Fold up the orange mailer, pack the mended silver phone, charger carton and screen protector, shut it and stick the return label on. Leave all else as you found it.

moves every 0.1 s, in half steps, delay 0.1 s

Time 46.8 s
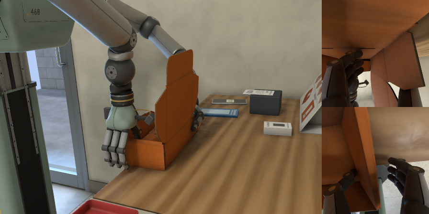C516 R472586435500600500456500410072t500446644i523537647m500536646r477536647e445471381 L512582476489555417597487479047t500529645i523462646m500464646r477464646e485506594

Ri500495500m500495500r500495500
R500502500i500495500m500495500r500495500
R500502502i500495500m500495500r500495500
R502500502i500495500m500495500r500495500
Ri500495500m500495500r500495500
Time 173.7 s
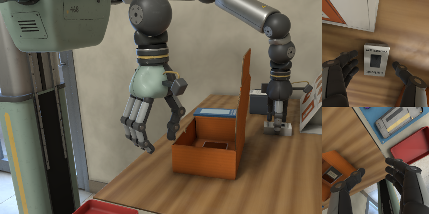C516 R494555388500600500418500442048t500466645i523532647m500532647r477532647e443448347 L589586483501600504467504406083t500551645i523451647m500451647r477451647e538475523

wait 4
Lt500499500i500501500
Lt500496500i500505500m500504500r500504500
hold
Lt500496500i500505500m500504500r500504500
Lt500497500i500505500m500504500r500504500
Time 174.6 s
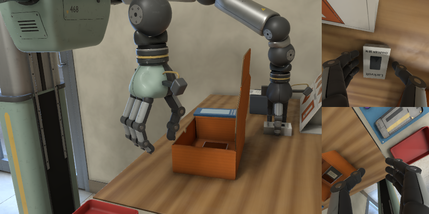C516 R494554388500600500418500442048t500466645i523532647m500532647r477532647e443448347 L589586483502600504467504406077t500548645i523455647m500454647r477454647e538475522

Li500505500m500504500r500504500
Lt500498500i500505500m500505500r500505500
Lt500497500i500505500m500505500r500505500
Lt500495500i500505500m500505500r500505500
Lt500495500i500505500m500505500r500505500
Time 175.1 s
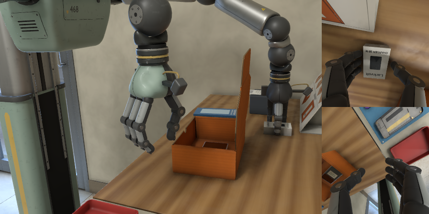C516 R494554388500600500418500442048t500466645i523532647m500532647r477532647e443448347 L589586483502600504467504406068t500545645i523462647m500459647r477460647e538475522

Lt500495500i500505500m500505500r500505500
Lt500495500i500505500m500505500r500505500
Lt500495500i500505500m500505500r500505500
Lt500495500i500505500m500505500r500505500
Lt500495500i500501500m500506500r500506500
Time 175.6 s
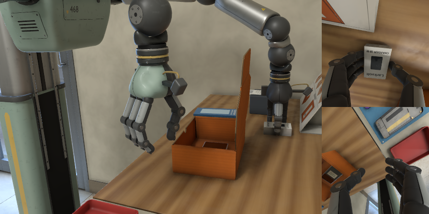C516 R494554388500600500418500442048t500466645i523532647m500532647r477532647e443448347 L589586483502600504467504406055t500539645i523468647m500466647r477466647e538475522

Lt500501500m500506500r500501500
Lt500498499i500502499m500501499r500501499
Lt500494499i500504499m500502499r500502499
Lt500489499i500505499m500503499r500504499
Lm500504499
Lt500490499i500505499r500505499
Lm500505499
hold
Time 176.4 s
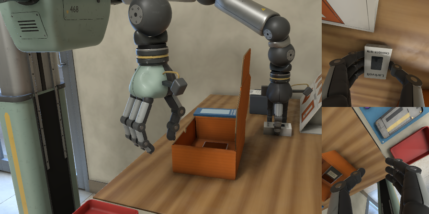C516 R494554388500600500418500442048t500466645i523532647m500532647r477532647e443448347 L589586483501600504467504406052t500538645i523469646m500468647r477468646e538475522

hold
L496474504
L497448512
L496432528
L489428547500496500500
L473434556500486502500
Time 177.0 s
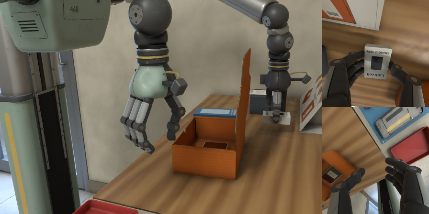C516 R494555388500600500418500442048t500466645i523532647m500532647r477532647e443448347 L588574489502600504469504405052t500538645i523469646m500468647r477468646e539466532

L457444555500476502500
L446460543500470500500
L440474534500466500500
L438486528500464502500
L437490524500464502500
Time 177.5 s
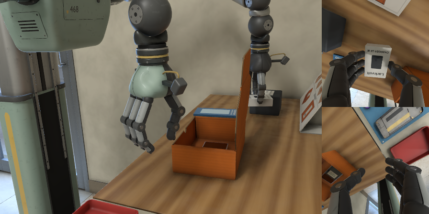C516 R494554388500600500418500442048t500466645i523532647m500532647r477532647e443448347 L574564500501600504497504400052t500538645i523469646m500468647r477468646e537459553

L439492520500464500500
L439492516500464500500
L439492512500464502500e493500522
L440494504500464502500e495498514
L445494489500464500500
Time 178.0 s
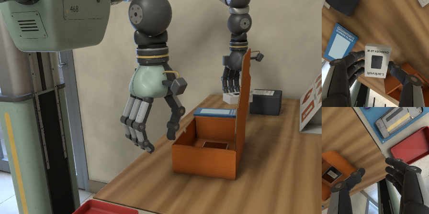C516 R494554388500600500418500442048t500466645i523532647m500532647r477532647e443448347 L558562503499600503530503405052t500538645i523469646m500468647r477468646e534459562

L447494477500464500500
L450494461500464500500
L453496445500464502500e513494451
L456496426500464502500e516486429
L461498410500464500500e517496415
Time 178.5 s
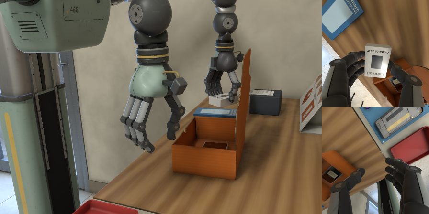C516 R494554388500600500418500442048t500466645i523532647m500532647r477532647e443448348 L545562490498600503561503421052t500538645i523469646m500468647r477468646e537458553

L462498402500464500500e515508409
L462498402500464500500e508504403
L462498402500466500500e500490398
L462498402498466500500e494496398
L462496400498464500500e493508408
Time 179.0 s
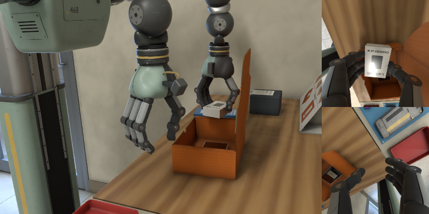C516 R494555388500600500418500442048t500466645i523532647m500532647r477532647e443448348 L535562463497600503583504445052t500538645i523469646m500468647r477468646e538458527

L465500408498466500500e489518414
L469506424500472500500
L479514445500480500500
L486536471498488500500
L493558490
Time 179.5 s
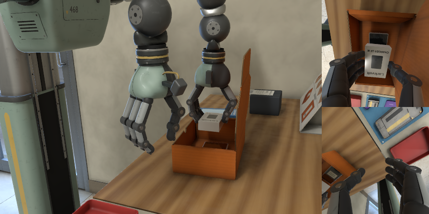C516 R494555388500600500418500442048t500466645i523532647m500532647r477532647e443448348 L529566444496600502594504465052t500538645i523469646m500468647r477468646e536464510

L498574500
L500576502
L498562502
L498540502
L500518502
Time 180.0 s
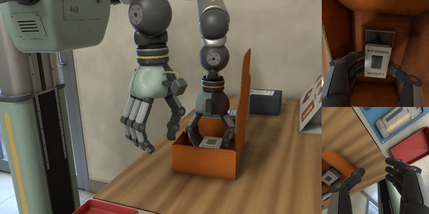C516 R494555388500600500418500442048t500466645i523532647m500532647r477532647e443448347 L529583444496600501594504466052t500538645i523469646m500468646r477468646e535475507

hold
hold
hold
Lt500495500i500503500m500502500r500502500
Lt500501500i500501500m500501500r500501500
Li500499500m500499500r500499500
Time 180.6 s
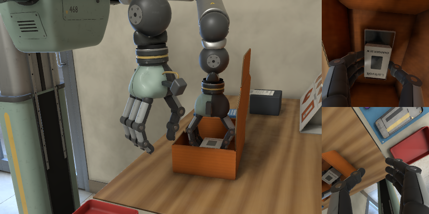C516 R494555388500600500418500442048t500466645i523532647m500532647r477532647e443448348 L529583444497600501594504466052t500538645i523468646m500468646r477467646e535475507

Lt500501500
Lt500501500i500499500m500499500r500499500
Li500499500m500499500r500499500
Lt500505500i500495500m500494500r500494500
Lt500509500i500490500m500490500r500490500
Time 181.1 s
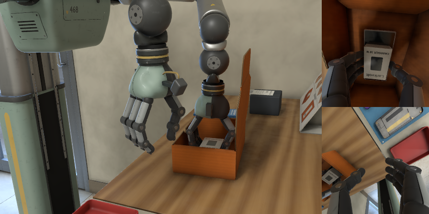C516 R494555388500600500418500442048t500466645i523532647m500532647r477532647e443448348 L529584444496600501594504466057t500540645i523466646m500466646r477465646e535475507

R498498502 Lt500511500i500487500m500487500r500488500
Lt500512500i500486500m500487500r500487500
L498498502t500512500i500487500m500487500r500488500
Lt500513500i500488500m500488500r500488500
Lt500512500i500488500m500488500r500488500
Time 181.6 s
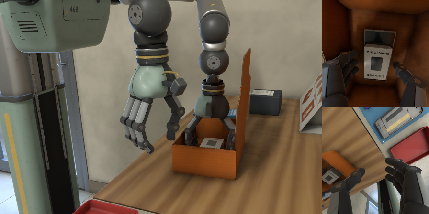C516 R494554388500600500418500442048t500466645i523532647m500532647r477532647e443448347 L529584444496600501594504466091t500556645i523447647m500447647r477447647e535475507

Lm500492500
Lt500504500
Lt500501500
Li500498500
hold
hold
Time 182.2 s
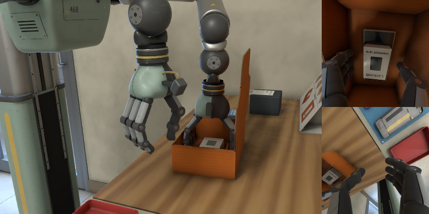C516 R494554388500600500418500442048t500466645i523532647m500532647r477532647e443448347 L529584444496600501594504466105t500562645i523439647m500440647r477440647e535475507

Li500498500
L498478502i500498499
L498444502
L498420504i500499499
L501416510e503444514
Re506498504 L505428522500504500500i500501500
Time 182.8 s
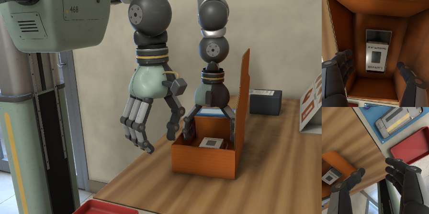C516 R494555388500600500418500442048t500466645i523532647m500532647r477532647e442448347 L528572444497600501594504466106t500563645i523438646m500439647r477439647e536466510

L513454543502512500500
L522476567500518500500
L527492591500522500500
L532498602500526500500
L532498608500528500500
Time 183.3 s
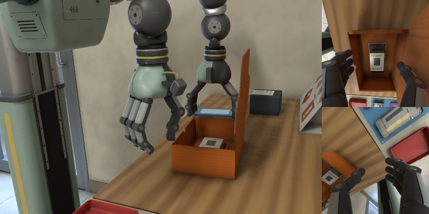C516 R494555388500600500418500442048t500466645i523532647m500532647r477532647e443448348 L534563460497600502588503452106t500563645i523439646m500439647r477439647e538459528

L530498608502530500500
L532498604502530500500
L532500604500530500500
L528500605500534500500
L522500595500536500500e480486577
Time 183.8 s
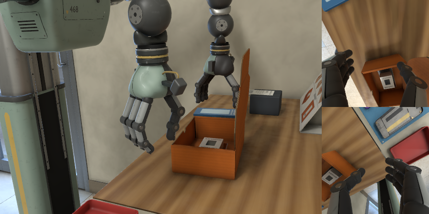C516 R494555388500600500418500442048t500466645i523532647m500532647r477532647e443448348 L542563489498600502571503429106t500563645i523439646m500439647r477439647e536457555

L517500585502538500500
L513500577502538500500
L510500570500536500500
L508500564500536500500
L508500562502538500500
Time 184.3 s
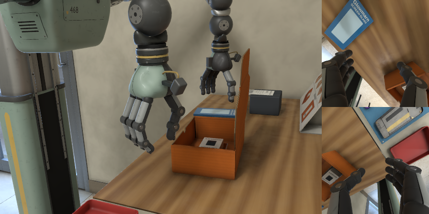C516 R494554388500600500418500442048t500466645i523532647m500532647r477532647e443448348 L546563511499600503542503409106t500563645i523439646m500439647r477439647e530455572

L506502560502538500500e479516549
L503502556500538500500
L503502554500538500500
L503500552500538500500
L503502554502538500500
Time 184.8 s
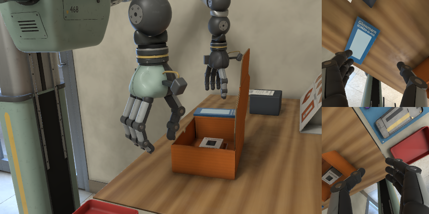C516 R494554388500600500418500442048t500466645i523532647m500532647r477532647e443448348 L548564526500600503507503400106t500563645i523439646m500439647r477439647e523458585

L503504554502538500500e474518540
L501510552500536500500e472524540
L501518552500534500500e474520534
L502532538500526500500e487524517
L501546518500514500500e498530506
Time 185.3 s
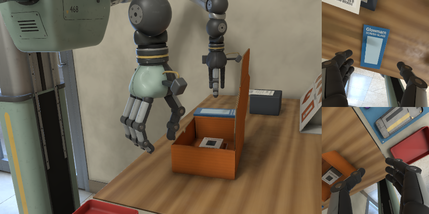C516 R494554388500600500418500442048t500466645i523532647m500532647r477532647e443448348 L549568540501600503474503404106t500563645i523439646m500439647r477439647e516463594

L498542506
L498520500
hold
hold
hold
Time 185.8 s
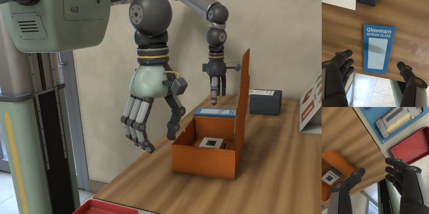C516 R494554388500600500418500442048t500466645i523532647m500532647r477532647e443448348 L549575541501600503470503405106t500563645i523439646m500439647r477439647e516466594

hold
hold
hold
L498498498
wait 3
L498520500e506516496
L498542500e510528491
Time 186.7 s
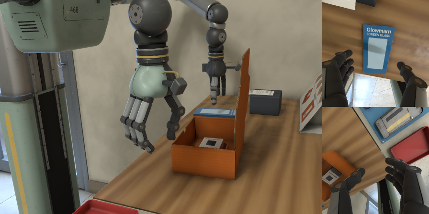C516 R494554388500600500418500442048t500466645i523532647m500532647r477532647e443448348 L549575541501600503470503405106t500563645i523439646m500439647r477439647e516468593

L496552500
L498548500
L498540500
L498530500
L498516500
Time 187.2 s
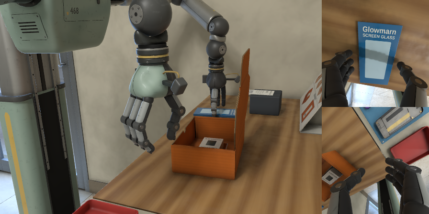C516 R494554388500600500418500442048t500466645i523532647m500532647r477532647e443448348 L549588541500600503470503405106t500563645i523439646m500439647r477439647e519473591

hold
hold
hold
Lt500496500i500504500m500503500r500503500
Lt500495500i500506500m500504500r500505500
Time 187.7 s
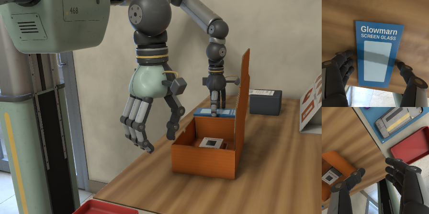C516 R494554388500600500418500442048t500466645i523532647m500532647r477532647e443448348 L549588541500600502470502405106t500563645i523439646m500439647r477439647e518473591

Li500506500m500504500
Lt500495500i500506500m500504500r500505500
Lt500495501i500506500m500504500r500505500
Lt500495501i500506500m500504500r500505500
L498504504504500498500t500494501i500506500m500505500r500505500
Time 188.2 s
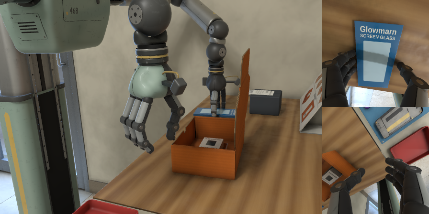C516 R494554388500600500418500442048t500466645i523532647m500532647r477532647e443448348 L549589541500600502470502405099t500562644i523448646m500445647r477446647e518473591

Lt500493501i500506500m500505500r500505500
Lt500492501i500506500m500505500r500505500
Lt500491501i500506500m500505500r500505500
Lt500491501i500506500m500505500r500505500
L498504504504500500500t500490501i500501500m500505500r500505500
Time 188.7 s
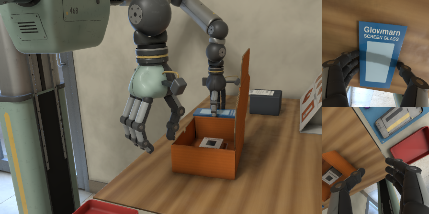C516 R494554388500600500418500442048t500466645i523532647m500532647r477532647e443448348 L549589541501600502470502405092t500560644i523455646m500451647r477453646e518473591

Lt500495501m500505500r500505500
Lm500505500r500501500
Lm500505500
Lm500505500
L496502502t500490501i500501500m500501500r500501500
Lt500486501i500503500m500502500r500503500
Lt500483501i500505500m500504500r500505500
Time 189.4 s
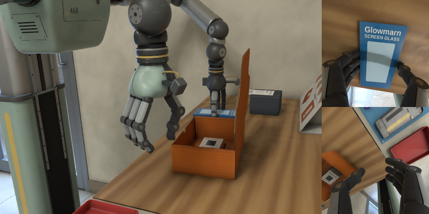C516 R494554388500600500418500442048t500466645i523532647m500532647r477532647e443448348 L549589541501600502470502405087t500560644i523455646m500455647r477455646e519473591

Lt500483501i500506500m500505500r500506500
Lt500483501i500507500m500507500r500507500
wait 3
L496476502
L492444498502496500500
L485416487502490500500
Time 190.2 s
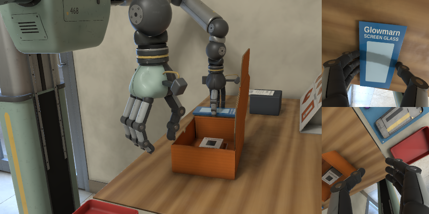C516 R494554388500600500418500442048t500466645i523532647m500532647r477532647e443448348 L549583541501600503471503404085t500557644i523456646m500455647r477455647e517471593

L479410475502482500500
L482426467502472500500
L490446463500466500500
L496466460500464500500
L498476460500462500500e526486466
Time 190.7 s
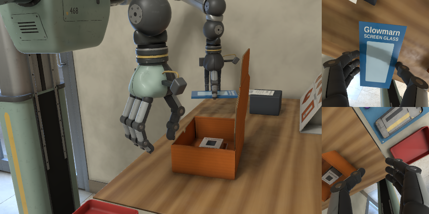C516 R494554388500600500418500442048t500466645i523532647m500532647r477532647e443448348 L546566532501600503497503400084t500557644i523456646m500455647r477455647e518466591

L498484464500464502500e526486466
L500488464500464500500
L500494464500464500500
L500496464500464500500
L502496466500464500500
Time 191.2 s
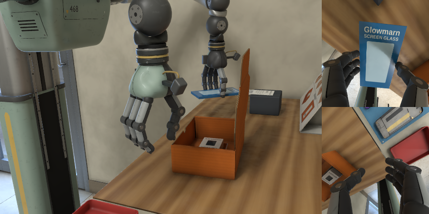C516 R494554388500600500418500442048t500466645i523532647m500532647r477532647e443447348 L546564522499600504531504405084t500557644i523456646m500455647r477455647e525464583

L502498464500462500500
L500498462500462500500e522486461
L500498460498464498500e520482459
L499496456500464498500e520490461
L497498452500464500500e522500457
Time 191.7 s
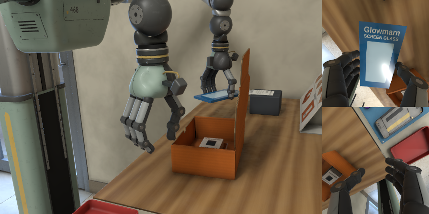C516 R494554388500600500418500442048t500466645i523532647m500532647r477532647e443448348 L547564511498600503562504421084t500557644i523456646m500455647r477455647e530462573

L495498446500464500500
L492498440498464500500e521492445
L486500429498464500500e522486431
L481498415500466498500e523494420
L470498406500474500500e521504411
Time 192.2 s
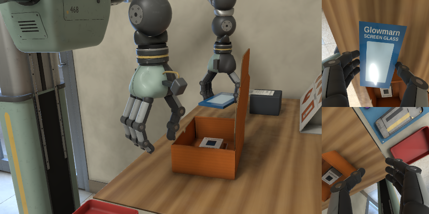C516 R494554388500600500418500442048t500466645i523532647m500532647r477532647e443448348 L545564493497600502585503447084t500557644i523456646m500455647r477455647e536461557

L464498400500484500500
L464498398500488500500
L462498400498488500500e506496399
L462498398498488500500e498486390
L464498400500490498500
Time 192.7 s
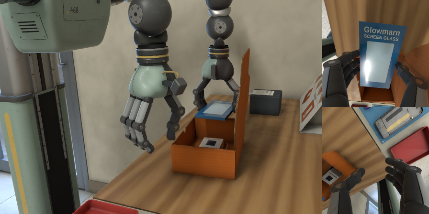C516 R494554388500600500418500442048t500466645i523532647m500532647r477532647e443447348 L535564465497600502591504459084t500557644i523456646m500455647r477455647e539460530

L465500408500490500500
L467500414498490500500
L474512435498494500500
L484526461498496500500
L493546482
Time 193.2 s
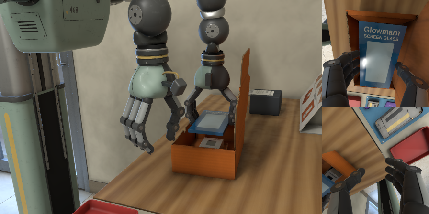C516 R494555388500600500418500442048t500466645i523532647m500532647r477532647e443448348 L528567444496600502594504466084t500557644i523456646m500455647r477455647e536464510

L498562496
L498558502
L498538502
L498518504500500498500
hold
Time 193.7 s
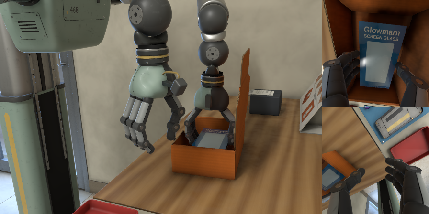C516 R494555388500600500418500442048t500466645i523532647m500532647r477532647e443448348 L528579444497600501594504466084t500557644i523456646m500455647r477455647e535472507

hold
L500498502
Lt500489501i500505500m500505500r500505500
L500500502t500496500i500502500m500502500r500502500
L498502502t500501500i500499500m500499500r500499500
hold
